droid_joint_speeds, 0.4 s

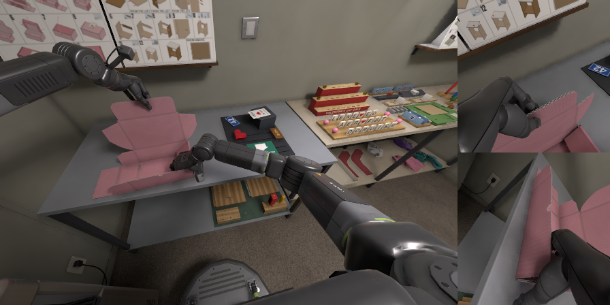R joints 62 13 -72 80 58 -54 -22, 521 72 822, 24 -5 -97, 21 98 0, 96, tips 16 -12 123, 21 96 127, 4 107 125, -12 107 121, -27 98 106. L joints 110 33 -105 67 99 -50 40, 669 162 1082, 0 -35 -94, -100 1 -1, 0, tips 10 -36 124, 20 -48 125, 4 -48 123, -12 -47 122, -27 -49 109. Torso joints 290. Base. Head -12 44. Camera 94 -16 1380, 67 -15 -73, -21 -98 1

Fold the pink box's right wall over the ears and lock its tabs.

[0.00, 0.00, 0.00, 0.00, 0.00, 0.00, 0.00, 0.00, 0.000, 0.000, 0.000, -0.002, 0.017, -0.006, 0.000, 0.000, 0.000, 0.000, 0.000, 0.000, 0.000, 0.000, 0.000, 0.00, 0.00, 0.00, 0.00, 0.00, 0.00, 0.00, 1.00, 0.000, 0.000, 0.000, 0.000, 0.000, 0.000, 0.000, 0.000, 0.000, 0.000, 0.000, 0.000, 0.000, 0.000, 0.000, 0.000, 0.000, 0.000, 0.000, 0.00, 0.00]
